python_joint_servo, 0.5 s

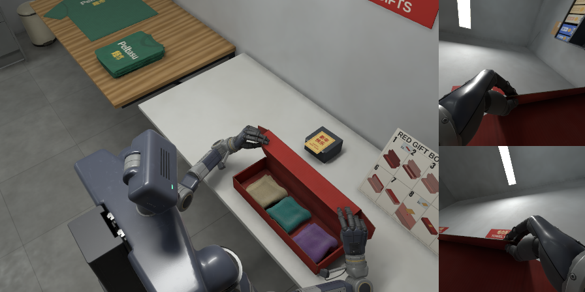R joints 27 31 -9 50 137 -88 -111, 577 -199 233, 57 81 7, -12 -1 99, 0, tips 17 41 124, 28 51 126, 5 54 125, -10 43 56, -22 42 51. L joints 22 30 -1 52 132 -88 -110, 576 196 233, 59 -81 7, 12 0 -99, 0, tips 16 -41 124, 21 -52 125, 8 -53 125, -10 -43 56, -22 -42 51. Torso joints 582. Base. Camera -102 -600 1382, 34 58 -74, 81 -58 -7
right.servo_j([0.470, 0.538, -0.155, 0.880, 2.388, -1.535, -1.939])
right.gripper.move(0.000)
right.move_thumb(0.017, 0.041, 0.124)
right.move_index(0.028, 0.051, 0.126)
right.move_middle(0.005, 0.054, 0.125)
right.move_ring(-0.010, 0.043, 0.056)
right.move_little(-0.022, 0.042, 0.051)
left.servo_j([0.392, 0.516, -0.015, 0.910, 2.310, -1.536, -1.917])
left.gripper.move(0.000)
left.move_thumb(0.016, -0.041, 0.124)
left.move_index(0.021, -0.052, 0.125)
left.move_middle(0.008, -0.053, 0.125)
left.move_ring(-0.010, -0.043, 0.056)
left.move_little(-0.022, -0.042, 0.051)
torso.move(0.582)
base.move(0.000, 0.000, 0.000)

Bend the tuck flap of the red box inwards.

right.servo_j([0.454, 0.579, -0.147, 0.790, 2.404, -1.610, -2.008])
right.move_thumb(0.016, 0.067, 0.111)
right.move_index(0.019, 0.036, 0.118)
right.move_middle(0.005, 0.040, 0.118)
right.move_ring(-0.010, 0.043, 0.055)
right.move_little(-0.021, 0.042, 0.051)
left.servo_j([0.380, 0.556, -0.007, 0.823, 2.327, -1.610, -1.988])
left.move_thumb(0.014, -0.067, 0.110)
left.move_index(0.019, -0.036, 0.117)
left.move_middle(0.005, -0.040, 0.118)
left.move_ring(-0.010, -0.044, 0.055)
left.move_little(-0.021, -0.042, 0.051)
